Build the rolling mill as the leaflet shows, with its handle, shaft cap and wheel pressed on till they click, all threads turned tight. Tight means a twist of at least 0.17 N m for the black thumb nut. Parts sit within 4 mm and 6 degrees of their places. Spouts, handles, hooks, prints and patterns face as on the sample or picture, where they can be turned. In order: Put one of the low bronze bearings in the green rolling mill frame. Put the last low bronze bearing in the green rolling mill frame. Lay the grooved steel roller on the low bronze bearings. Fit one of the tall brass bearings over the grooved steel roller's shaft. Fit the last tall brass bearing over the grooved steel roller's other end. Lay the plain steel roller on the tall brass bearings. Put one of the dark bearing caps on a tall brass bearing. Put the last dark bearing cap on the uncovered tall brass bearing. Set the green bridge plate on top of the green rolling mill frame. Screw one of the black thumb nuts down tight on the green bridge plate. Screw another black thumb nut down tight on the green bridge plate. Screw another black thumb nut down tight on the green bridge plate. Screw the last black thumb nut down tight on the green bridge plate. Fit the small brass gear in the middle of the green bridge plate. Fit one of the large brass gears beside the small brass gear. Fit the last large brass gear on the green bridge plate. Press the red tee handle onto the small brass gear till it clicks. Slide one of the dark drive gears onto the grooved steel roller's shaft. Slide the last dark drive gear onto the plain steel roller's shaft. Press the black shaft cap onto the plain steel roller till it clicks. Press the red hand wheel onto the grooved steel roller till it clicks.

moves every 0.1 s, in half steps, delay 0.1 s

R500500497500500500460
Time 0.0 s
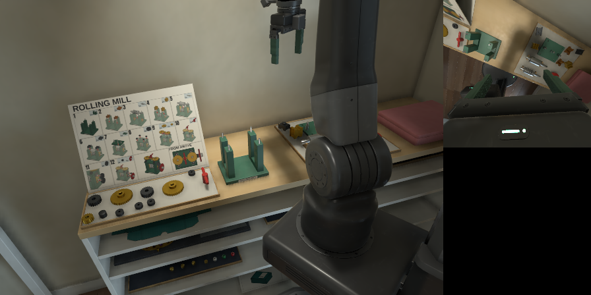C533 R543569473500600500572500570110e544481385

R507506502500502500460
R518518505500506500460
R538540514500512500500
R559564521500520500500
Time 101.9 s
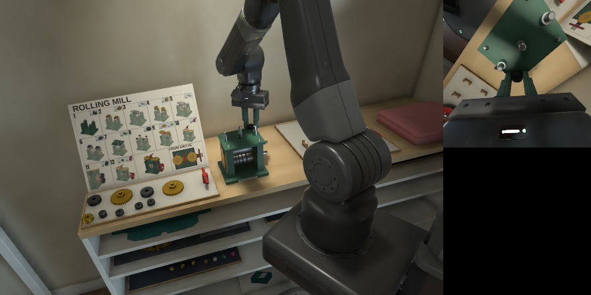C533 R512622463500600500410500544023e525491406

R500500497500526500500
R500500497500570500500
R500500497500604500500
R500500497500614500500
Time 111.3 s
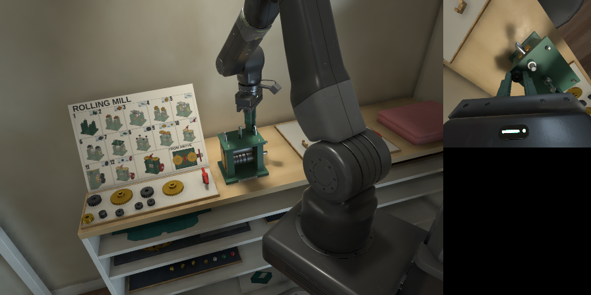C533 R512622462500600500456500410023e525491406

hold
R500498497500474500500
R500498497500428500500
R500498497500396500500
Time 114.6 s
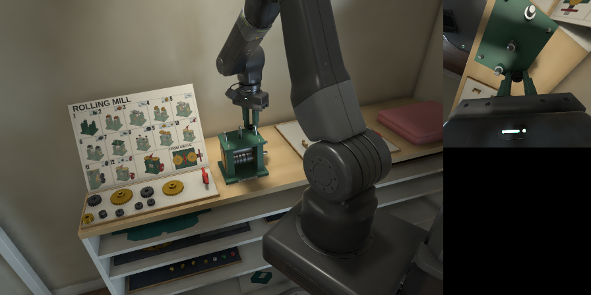C533 R512622462499600500430499572023e525491406

R500500500500614500500
R500500500500616500500
R500498500500616500500
R500498500499616501500
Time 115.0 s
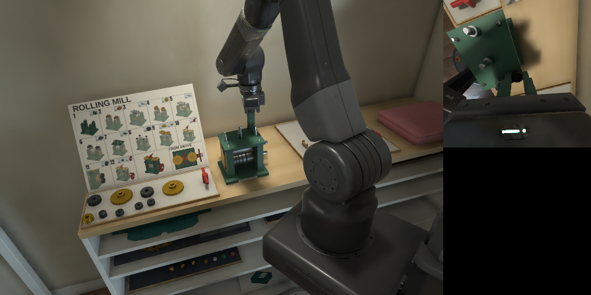C533 R512622462500600501508499600023e525491406

R500498500499614501500
R500498500499614501500
R500498500500616500500
R500498500500616500500
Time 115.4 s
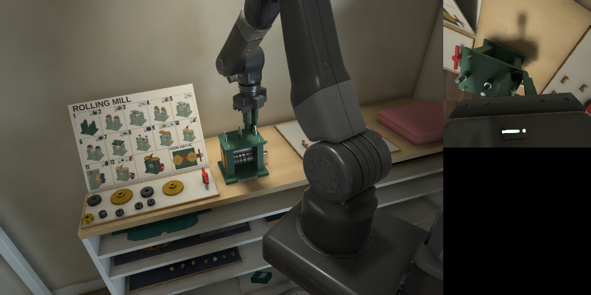C533 R512622462500600500580500559023e525491406

R501498501499616501500
R501498501499616501500
R501498501500616500500
R501498501500614500500
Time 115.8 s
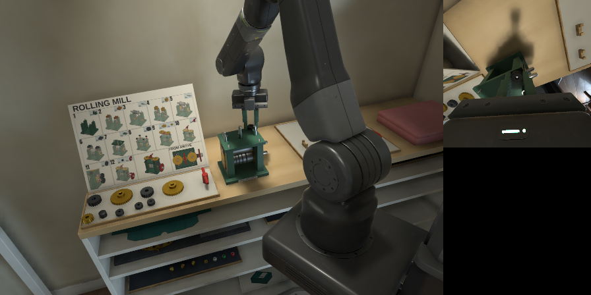C533 R512622462500600500597500478023e525491406

R501498501500614500500
R501498501500616500500
R501498501501616499500
R503498500501616499500
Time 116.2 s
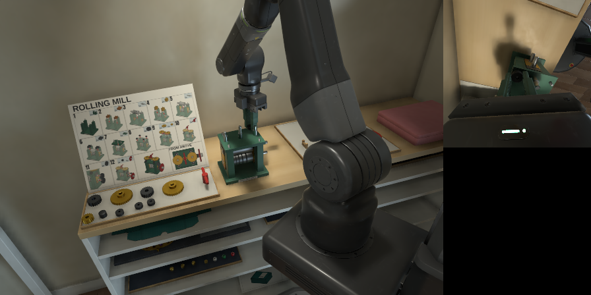C533 R512622462500600500556500417023e525491406

R503498500500616500500
R503498500500616500500
R503498500500592500500
R500498500500546500500
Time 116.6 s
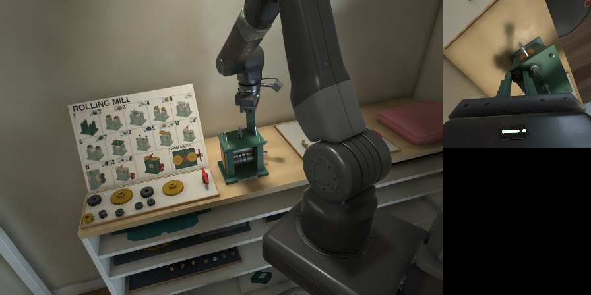C533 R512622462500600500475500403023e525491406

hold
hold
R500498500503502500510
R500498500503502500507
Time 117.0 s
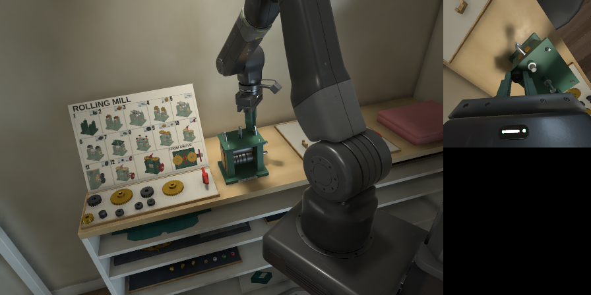C533 R512622462500600500457499410024e525491406

hold
hold
R501496499500500500500
R497482497500498500500
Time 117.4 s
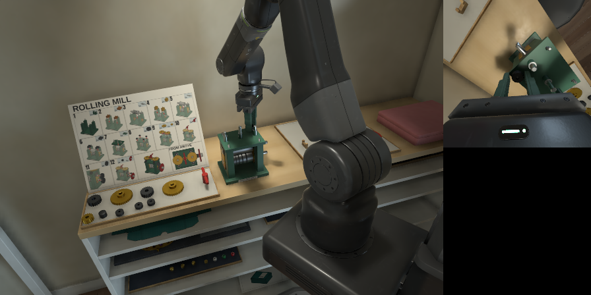C533 R512622463500600500456500410031e525491406

R492466494500492500500
R476444484500478500500
R461432474500464500500
R439446462500450500500
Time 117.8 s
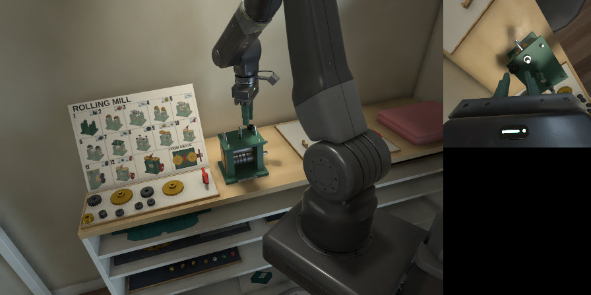C533 R509613461500600500467500406031e527488400

R423472454500440500506
R412498451500434500500
R409516448500434500500
R409528448500434500500
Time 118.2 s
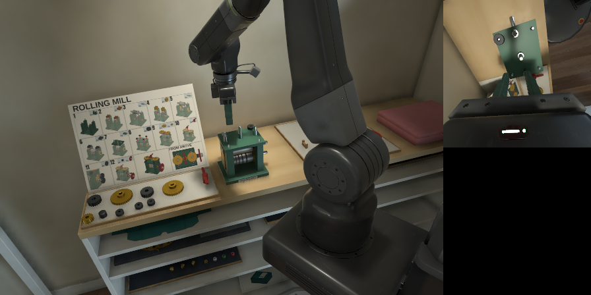C533 R494608452500600501505501400034e524486392

R412532448499434501500
R412536448499434501500
R411536450499434501500
R412538448500434500500
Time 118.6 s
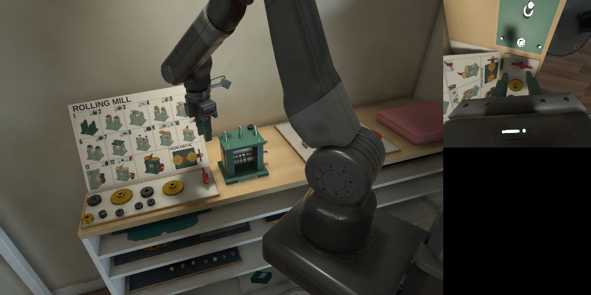C533 R473616440500600500557500418037e513489390

R412538448500434500500
R412536448500434503500
R412536448499434501500
R412536448499434501500
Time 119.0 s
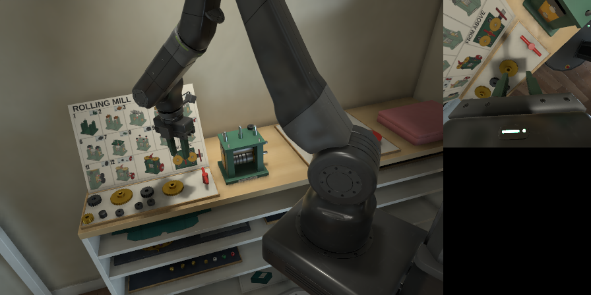C533 R453624429500600500589500455037e500495388

R411536450499436501500
R412536451500436503500
R414536450501434501500
R414534450500434500500
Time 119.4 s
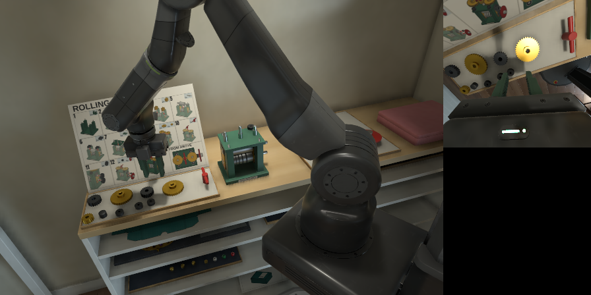C533 R434632418500600500600500503037e486503384

R414534450499434501500
R416534453499436501500
R425532456500442503500
R443524466501456501500
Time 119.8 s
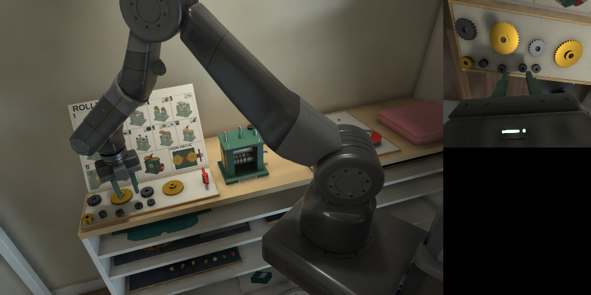C533 R415640408500600500587500549037e473513379

R465514478500472500500
R483504491499486501500
hold
hold
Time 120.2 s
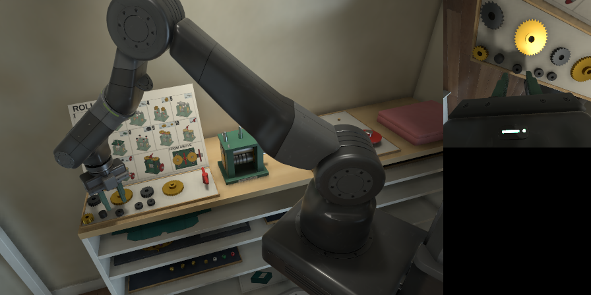C533 R408643404500600500576500565037e467518376

hold
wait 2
R504498502
hold
hold
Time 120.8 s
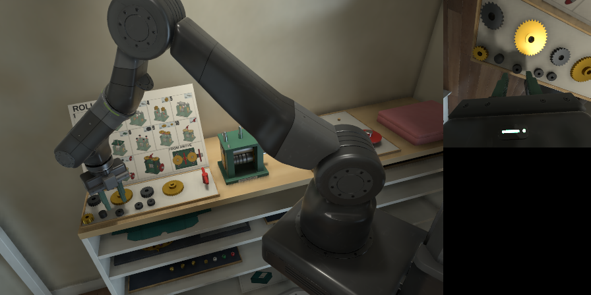C533 R408643404500600500576500564037e467518376

hold
R503508500
R501522501
R501536501
R501542501
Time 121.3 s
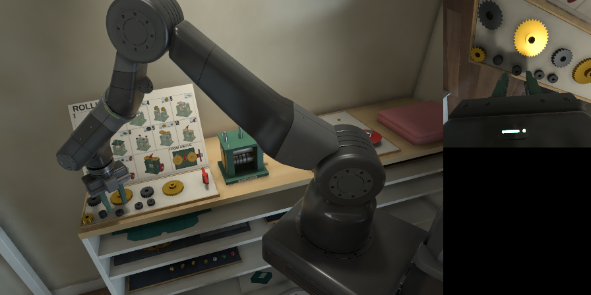C533 R408646404500600500577500564037e466520377

R501532501
R501518501
R503506500
hold
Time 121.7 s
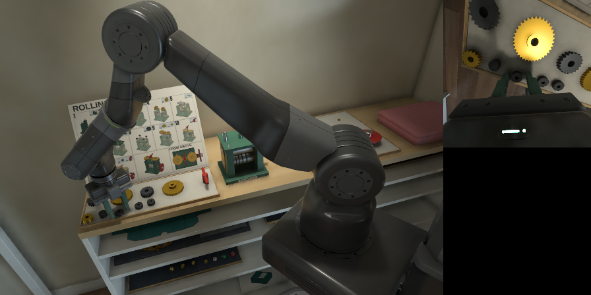C533 R408653404500600500577500564037e463524378

R501498499500500500463
hold
hold
hold
